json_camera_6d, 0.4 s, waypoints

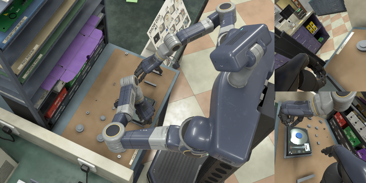R 63 -75 1613, -3 48 87, -91 35 -22, 96, tips 15 -18 120, 21 110 122, 4 112 122, -12 113 119, -27 106 101. L 29 144 1551, -2 48 87, -70 -64 34, 5, tips 15 -35 124, 25 -56 126, 6 -55 125, -10 -43 56, -22 -42 51. Base. Camera 2359, 3 -48 -88
{"right": {"position": [0.063, -0.075, 1.613], "rotation": [0.418, 0.800, -0.430, -0.908, 0.354, -0.223], "gripper": 0.096, "thumb": [0.015, -0.018, 0.120], "index": [0.021, 0.110, 0.122], "middle": [0.004, 0.112, 0.122], "ring": [-0.012, 0.113, 0.119], "little": [-0.027, 0.106, 0.101]}, "left": {"position": [0.029, 0.144, 1.551], "rotation": [-0.718, 0.602, -0.351, -0.696, -0.635, 0.335], "gripper": 0.005, "thumb": [0.015, -0.035, 0.124], "index": [0.025, -0.056, 0.126], "middle": [0.006, -0.055, 0.125], "ring": [-0.010, -0.043, 0.056], "little": [-0.022, -0.042, 0.051]}, "base": [0.000, 0.000, 0.000]}

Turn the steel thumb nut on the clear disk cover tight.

{"right": {"position": [0.063, -0.076, 1.613], "rotation": [0.418, 0.800, -0.430, -0.908, 0.354, -0.223], "gripper": 0.096, "thumb": [0.015, -0.018, 0.120], "index": [0.021, 0.114, 0.120], "middle": [0.004, 0.112, 0.122], "ring": [-0.012, 0.113, 0.119], "little": [-0.027, 0.108, 0.099]}, "left": {"position": [0.029, 0.144, 1.551], "rotation": [-0.652, 0.655, -0.382, -0.758, -0.580, 0.300], "gripper": 0.008, "thumb": [0.016, -0.033, 0.124], "index": [0.024, -0.058, 0.126], "middle": [0.006, -0.058, 0.125], "ring": [-0.010, -0.043, 0.056], "little": [-0.021, -0.041, 0.051]}, "base": [0.000, 0.000, 0.000]}
